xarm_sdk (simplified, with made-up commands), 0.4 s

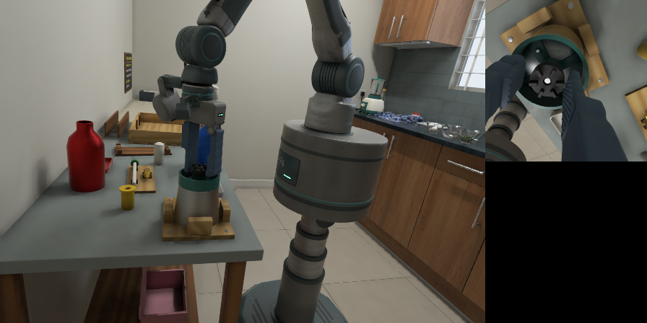R 514 206 952, 0 0 -100, 66 -75 0, 45. Base. Camera 633 806 1171, -35 -89 -31, -94 33 12
arm.set_servo_cartesian([514.4, 206.5, 952.0, -180.0, 0.0, 41.5])
arm.set_gripper_position(425)
base.move(0.0, 0.0, 0.0)

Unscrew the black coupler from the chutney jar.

arm.set_servo_cartesian([512.6, 208.6, 951.7, -180.1, 0.6, 40.5])
arm.set_gripper_position(274)
